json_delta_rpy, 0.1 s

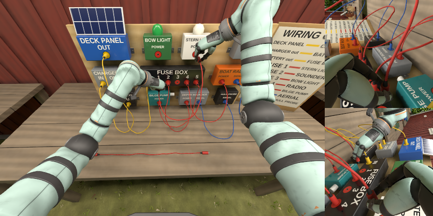R 636 -154 371, 49 0 -87, 0 100 0, 2, tips 13 30 104, 13 51 106, 5 38 53. L 634 16 225, 67 -1 -74, 1 100 0, 3, tips 13 -29 105, 13 -50 105, 6 -38 53. Base. Head 0 36. Camera 154 -1 561, 72 0 -70, 0 -100 0

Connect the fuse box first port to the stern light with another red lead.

{"right": {"position": {"x": 0.9, "y": -0.1, "z": 0.3}, "grip": 0.00}, "left": {"position": {"x": 0.3, "y": -0.3, "z": -0.6}, "grip": 0.00}}
